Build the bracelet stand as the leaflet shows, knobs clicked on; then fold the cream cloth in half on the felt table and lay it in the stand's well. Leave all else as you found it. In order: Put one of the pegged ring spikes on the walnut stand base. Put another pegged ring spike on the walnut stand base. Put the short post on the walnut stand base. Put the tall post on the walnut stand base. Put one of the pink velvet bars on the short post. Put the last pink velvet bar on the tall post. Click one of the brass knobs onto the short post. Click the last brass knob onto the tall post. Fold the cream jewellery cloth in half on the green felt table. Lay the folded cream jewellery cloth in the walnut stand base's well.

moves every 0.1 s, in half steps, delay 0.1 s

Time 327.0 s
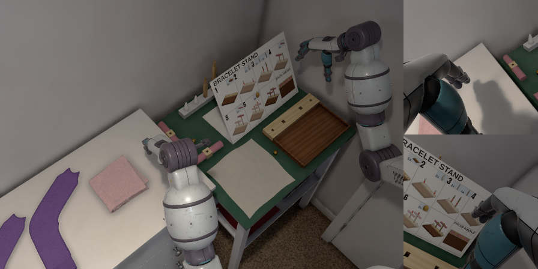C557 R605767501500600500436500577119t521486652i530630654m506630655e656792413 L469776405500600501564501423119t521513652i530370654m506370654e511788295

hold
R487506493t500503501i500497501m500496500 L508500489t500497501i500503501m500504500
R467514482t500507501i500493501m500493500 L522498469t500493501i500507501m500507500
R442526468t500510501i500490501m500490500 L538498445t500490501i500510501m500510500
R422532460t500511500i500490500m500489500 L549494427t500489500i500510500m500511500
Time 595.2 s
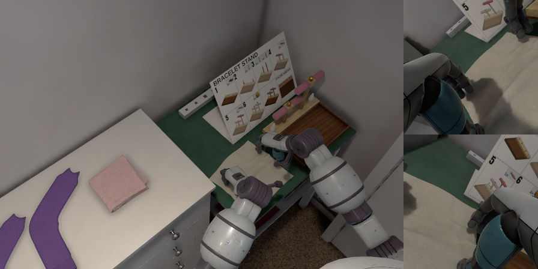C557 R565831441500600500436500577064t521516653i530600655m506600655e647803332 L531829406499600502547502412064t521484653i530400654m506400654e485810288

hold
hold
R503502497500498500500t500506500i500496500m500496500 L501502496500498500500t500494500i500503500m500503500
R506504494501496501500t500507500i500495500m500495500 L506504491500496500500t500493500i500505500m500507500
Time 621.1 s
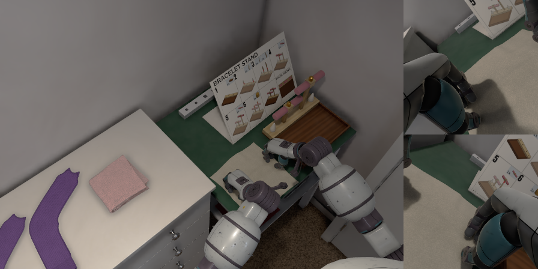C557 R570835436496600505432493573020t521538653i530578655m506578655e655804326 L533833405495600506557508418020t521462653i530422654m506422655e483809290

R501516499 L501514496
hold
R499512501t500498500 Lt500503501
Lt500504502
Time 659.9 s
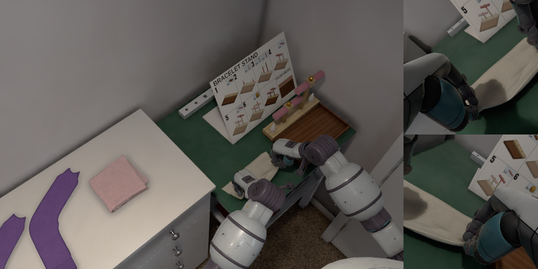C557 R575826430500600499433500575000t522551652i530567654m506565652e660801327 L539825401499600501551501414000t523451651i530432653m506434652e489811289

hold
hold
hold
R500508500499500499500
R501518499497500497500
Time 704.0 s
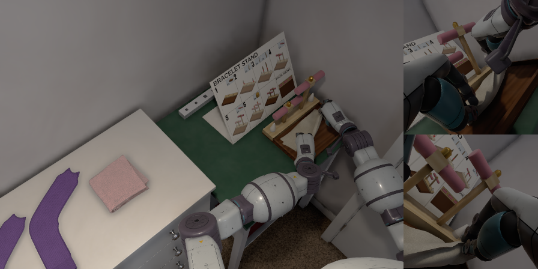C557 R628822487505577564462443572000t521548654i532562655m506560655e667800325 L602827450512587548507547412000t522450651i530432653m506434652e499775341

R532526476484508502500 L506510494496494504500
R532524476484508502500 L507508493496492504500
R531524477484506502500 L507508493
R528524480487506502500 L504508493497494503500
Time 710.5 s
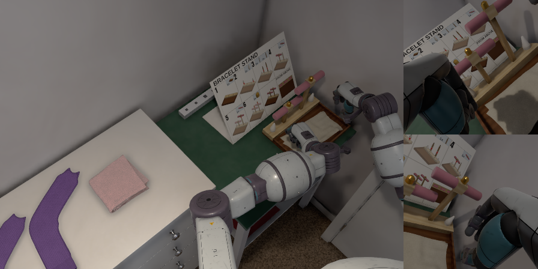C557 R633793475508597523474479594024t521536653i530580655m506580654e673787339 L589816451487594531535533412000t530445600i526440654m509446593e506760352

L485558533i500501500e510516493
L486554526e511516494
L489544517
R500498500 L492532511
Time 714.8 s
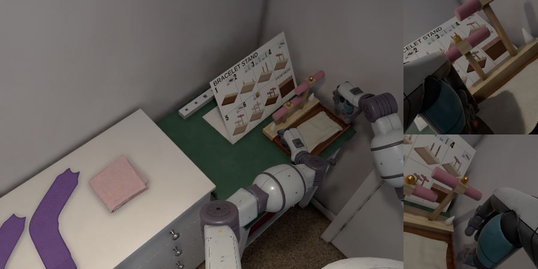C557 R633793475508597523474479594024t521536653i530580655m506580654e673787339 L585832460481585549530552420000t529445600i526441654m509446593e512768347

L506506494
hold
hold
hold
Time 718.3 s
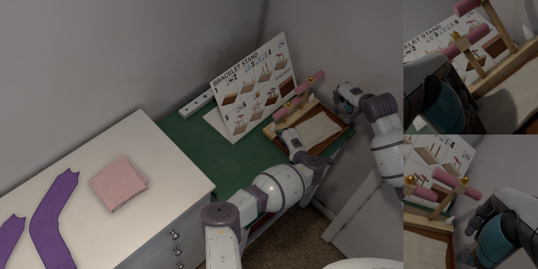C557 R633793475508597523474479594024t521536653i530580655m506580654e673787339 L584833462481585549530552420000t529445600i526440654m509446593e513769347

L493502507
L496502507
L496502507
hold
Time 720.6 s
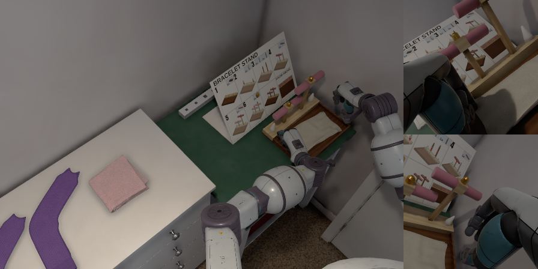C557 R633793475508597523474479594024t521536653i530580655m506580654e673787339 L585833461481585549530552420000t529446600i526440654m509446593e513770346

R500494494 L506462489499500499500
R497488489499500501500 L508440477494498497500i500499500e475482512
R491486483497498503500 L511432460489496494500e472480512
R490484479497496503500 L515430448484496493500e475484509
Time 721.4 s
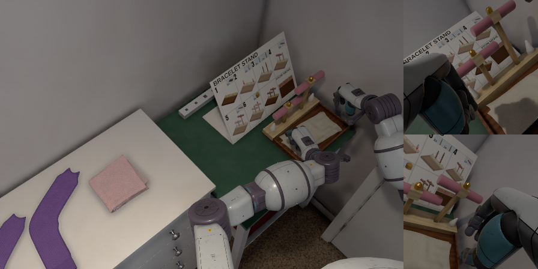C557 R631789468505598522472481594024t521536653i530580655m506580654e675788336 L589812444486592536536539415000t529446600i526440654m509446593e502766348

R481486453494492506500 L480452424484492496500e465502493
R480490452493492504500 L472456422484492496500e465506490
R478492451493492504500 L474458421486492494500e466508489
R478490451492492506500 L473456425486492494500e467506490
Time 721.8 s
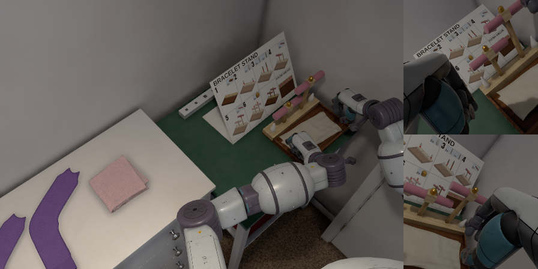C557 R626786458501598518467483593024t521536653i530580655m506580654e678789332 L585803428488596527541529414000t529445600i526441654m509446593e494767346

R478490451492494506500 L474458424487492496500e473506490
R483492455493494504500 L474462432487494496500e477506492
R484490462494494503500 L478466439489494497500e483504492
R487496470494496503500 L483476452490494499500
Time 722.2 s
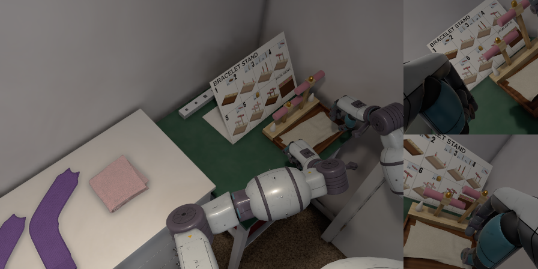C557 R623784449497599515464485592024t521536653i530580655m506580654e679790330 L581795415491597520545522414000t529445600i526440654m509446593e490768344

R490496479494496503500 L490482465492496500500
R496500487 L496492482
hold
L500500500
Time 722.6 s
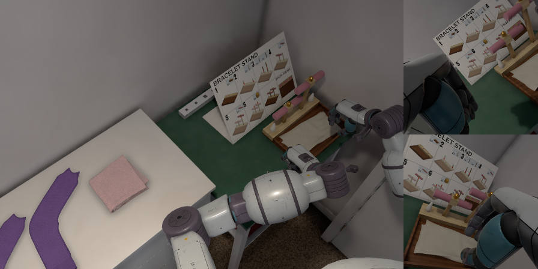C557 R621783444496599511461488591024t521536653i530580655m506580654e680790328 L578791407492598515547517414000t529445600i526440654m509446593e488769343

hold
hold
Lt500500503i499497501
Lt499501519i498480505m499499514
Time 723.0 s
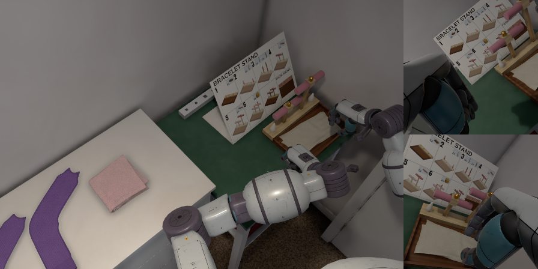C557 R621783444496599511461488591024t521536653i530580655m506580654e680790329 L578791407491599515548517414000t529445600i526440654m509446593e488769343

Lt496521545i499460505m498485539
Lt492555549i502444500m497450556
Lt494561532i504448496m498435545
Lt497546509i505466494m499447520
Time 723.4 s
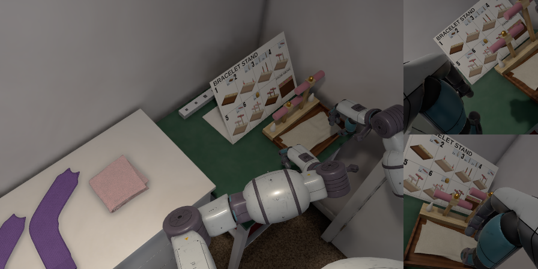C557 R621784444496599511461488591024t521536653i530580655m506580654e680790329 L578791407491599515548517414075t522490654i526388658m506403651e488769343

Lt499523498i504483495m500472502
Lm500485499
Lm500491500
Li500494498
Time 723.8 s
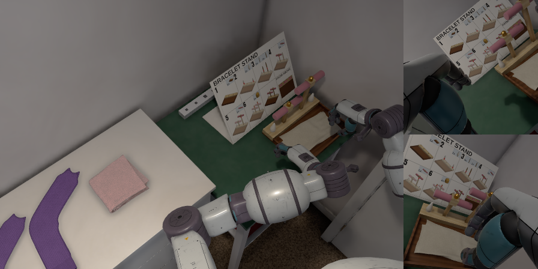C557 R621783444496599511461488591024t521536653i530580655m506580654e680790329 L578791407491599515548517414118t521513652i530376655m506373654e488769343

Lt500501500
hold
hold
hold
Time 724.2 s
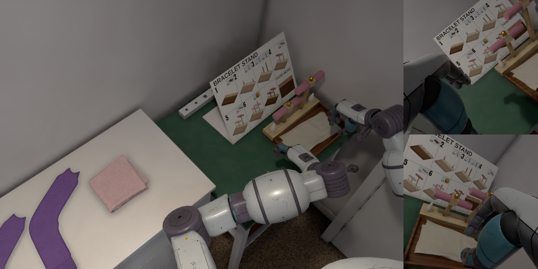C557 R621783444496599511461488591024t521536653i530580655m506580654e680790329 L578791407491599515548517414119t521514652i530373655m505370654e488769343

hold
hold
hold
hold
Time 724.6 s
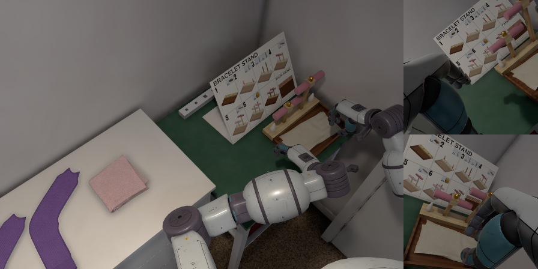C557 R621784444496599511461488591024t521536653i530580655m506580654e680790329 L578791407491599515548517414119t521514652i530373655m505370654e488769343

hold
hold
hold
hold
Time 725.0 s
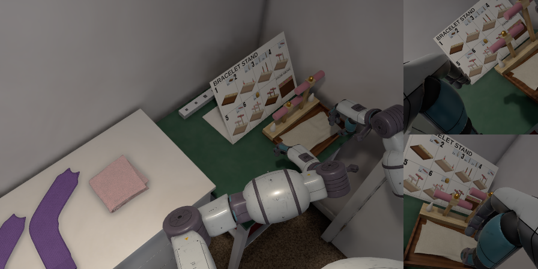C557 R621784444496599511461488591024t521536653i530580655m506580654e680790329 L578791407491599515548517414119t521514652i530373655m505370654e488769343

done
